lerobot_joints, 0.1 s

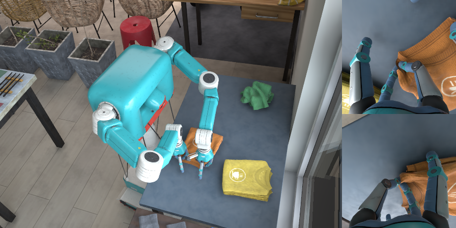R joints 86 41 -99 128 70 -69 73, 305 -121 17, 5 1 -100, 82 58 4, 0, tips 0 -1 123, 76 0 122, 0 12 122, -75 0 122. L joints 85 0 -81 60 -97 78 -96, 433 -105 19, 0 -4 -100, -99 -14 0, 0, tips 0 8 122, 75 0 122, 0 -3 124, -88 0 115. Torso joints 418. Base. Camera 841 -870 1369, -40 54 -74, 87 48 -12
{"right_j1.pos": 85.5, "right_j2.pos": 41.5, "right_j3.pos": -98.9, "right_j4.pos": 128.3, "right_j5.pos": 70.4, "right_j6.pos": -68.7, "right_j7.pos": 72.6, "right_grip.pos": 0, "right_thumb_x.pos": 0.0, "right_thumb_y.pos": -0.8, "right_thumb_z.pos": 122.6, "right_index_x.pos": 75.7, "right_index_y.pos": 0.0, "right_index_z.pos": 122.1, "right_middle_x.pos": 0.0, "right_middle_y.pos": 11.8, "right_middle_z.pos": 122.2, "right_ring_x.pos": -75.0, "right_ring_y.pos": 0.0, "right_ring_z.pos": 121.9, "left_j1.pos": 84.9, "left_j2.pos": 0.3, "left_j3.pos": -80.5, "left_j4.pos": 59.8, "left_j5.pos": -97.0, "left_j6.pos": 77.6, "left_j7.pos": -96.4, "left_grip.pos": 0, "left_thumb_x.pos": 0.0, "left_thumb_y.pos": 8.3, "left_thumb_z.pos": 122.0, "left_index_x.pos": 75.1, "left_index_y.pos": 0.0, "left_index_z.pos": 122.1, "left_middle_x.pos": 0.0, "left_middle_y.pos": -2.7, "left_middle_z.pos": 123.7, "left_ring_x.pos": -88.4, "left_ring_y.pos": 0.0, "left_ring_z.pos": 115.2, "t1.pos": 417.6, "forward.pos": 0.0, "left.pos": 0.0, "turn_left.pos": 0.0}

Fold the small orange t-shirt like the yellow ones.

{"right_j1.pos": 86.5, "right_j2.pos": 41.8, "right_j3.pos": -97.9, "right_j4.pos": 128.9, "right_j5.pos": 71.9, "right_j6.pos": -69.2, "right_j7.pos": 72.6, "right_grip.pos": 0, "right_thumb_x.pos": 0.0, "right_thumb_y.pos": 28.2, "right_thumb_z.pos": 95.6, "right_index_x.pos": 75.6, "right_index_y.pos": 0.0, "right_index_z.pos": 122.1, "right_middle_x.pos": 0.0, "right_middle_y.pos": -28.1, "right_middle_z.pos": 85.2, "right_ring_x.pos": -75.1, "right_ring_y.pos": 0.0, "right_ring_z.pos": 121.8, "left_j1.pos": 85.5, "left_j2.pos": 1.3, "left_j3.pos": -79.9, "left_j4.pos": 61.5, "left_j5.pos": -96.6, "left_j6.pos": 78.0, "left_j7.pos": -95.8, "left_grip.pos": 0, "left_thumb_x.pos": 0.0, "left_thumb_y.pos": -21.3, "left_thumb_z.pos": 96.9, "left_index_x.pos": 75.0, "left_index_y.pos": 0.0, "left_index_z.pos": 122.2, "left_middle_x.pos": 0.0, "left_middle_y.pos": 37.1, "left_middle_z.pos": 77.5, "left_ring_x.pos": -85.3, "left_ring_y.pos": 0.0, "left_ring_z.pos": 117.5, "t1.pos": 417.7, "forward.pos": -0.3, "left.pos": 0.0, "turn_left.pos": 0.0}
